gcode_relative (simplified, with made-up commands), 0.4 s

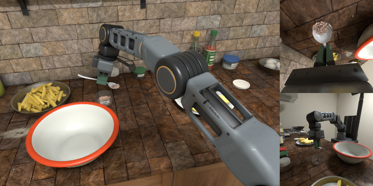R 647 294 113, 4 29 -96, -99 15 0, 5. Camera -62 287 526, 81 -16 -57, -21 -98 -1

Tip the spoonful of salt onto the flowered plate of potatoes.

G91 G1 X-15.3 Y-87.6 Z6.4 A-9.1 B1.0 C-1.5 S0.2
